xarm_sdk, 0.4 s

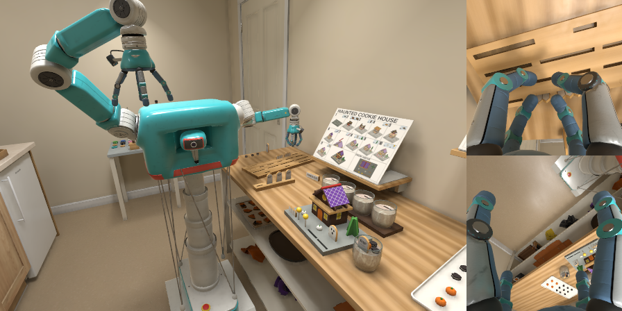R 371 -195 531, 0 0 -100, 0 100 0, 126, tips 0 -73 123, 72 0 123, 0 72 123, -72 0 123. L -106 681 135, 1 1 -100, 61 -79 0, 27, tips 0 20 123, 20 0 123, 0 -20 123, -21 0 123. Base. Camera 1098 -236 598, -87 36 -33, 40 92 -5
right.set_servo_cartesian([370.9, -194.8, 531.5, -180.0, 0.0, -180.0])
right.set_gripper_position(850)
right.move_thumb(0.0, -72.6, 123.2)
right.move_index(72.4, 0.0, 123.3)
right.move_middle(0.0, 72.4, 123.3)
right.move_ring(-72.4, 0.0, 123.3)
left.set_servo_cartesian([-105.9, 680.7, 135.3, -179.9, -0.7, 37.8])
left.set_gripper_position(183)
left.move_thumb(0.0, 20.4, 122.8)
left.move_index(20.5, 0.0, 123.0)
left.move_middle(0.0, -20.0, 122.7)
left.move_ring(-20.6, 0.0, 122.7)
base.move(0.0, 0.0, 0.0)

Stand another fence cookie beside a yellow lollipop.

right.set_servo_cartesian([370.8, -194.8, 531.4, -180.0, 0.0, -180.0])
right.move_thumb(0.0, -72.5, 123.2)
right.move_middle(0.0, 72.3, 123.3)
right.move_ring(-72.3, 0.0, 123.3)
left.set_servo_cartesian([-193.0, 702.7, 108.0, -180.0, -0.4, 50.4])
left.set_gripper_position(184)
left.move_thumb(0.0, 20.5, 122.4)
left.move_index(20.9, 0.0, 122.4)
left.move_middle(0.0, -20.6, 122.6)
base.move(-0.2, 0.0, 0.0)
